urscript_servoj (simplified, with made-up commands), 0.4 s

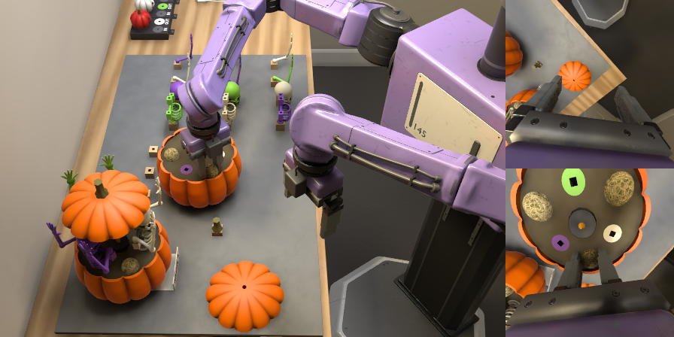R joints 104 72 69 111 -58 -98 -20, 462 -328 130, 0 1 -100, -100 2 0, 30. L joints 128 14 72 96 97 96 -136, 424 -23 292, 0 0 -100, 0 100 0, 94. Torso joints 773. Base. Camera 817 428 1100, -34 -55 -76, -84 54 -2
right: servoj([1.8184, 1.2558, 1.2061, 1.9453, -1.0204, -1.7050, -0.3569])
right: rq_move(172)
left: servoj([2.2346, 0.2402, 1.2539, 1.6713, 1.6948, 1.6829, -2.3796])
left: rq_move(0)
set_torso([0.773])
set_base([0.000, 0.000, 0.0000])

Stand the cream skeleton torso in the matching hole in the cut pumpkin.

right: servoj([1.8290, 1.2583, 1.2086, 1.9481, -1.0076, -1.7194, -0.3510])
right: rq_move(132)
